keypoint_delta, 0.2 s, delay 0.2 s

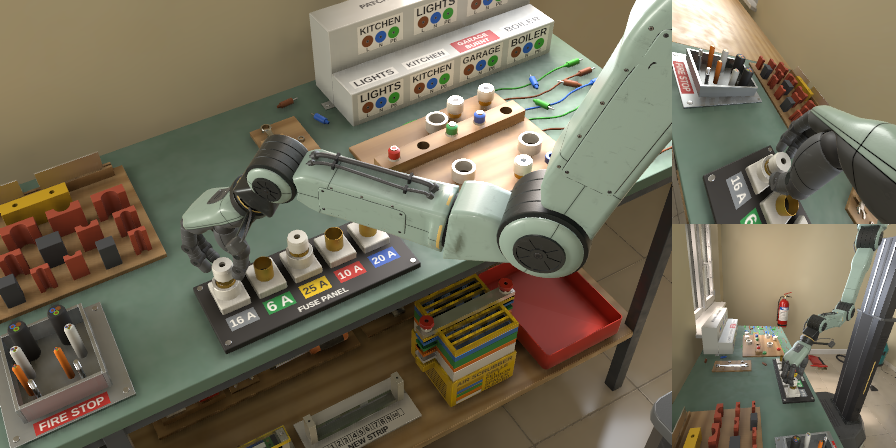R -230 885 789, 0 100 0, -87 0 49, 34, tips 19 29 149, 30 83 150, 8 83 150, -13 48 80. Base. Camera 975, -4 71 70, 100 6 0

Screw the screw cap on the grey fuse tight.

R499500502512500519489500476t500500500i500501500m500500500r500500500
